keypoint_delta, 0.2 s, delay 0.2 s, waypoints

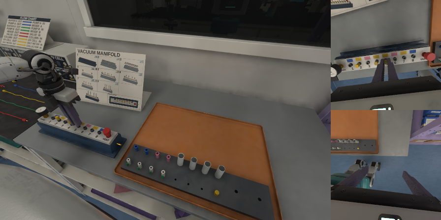R 389 129 -15, 0 100 0, 89 0 -45, 128. L -372 430 401, 0 100 0, 94 0 -33, 11. Base. Head 27 42. Camera 534, 0 67 74, 100 0 0

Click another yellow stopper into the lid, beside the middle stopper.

R500500501 L500512499490500506511500499 B500500500 E501500
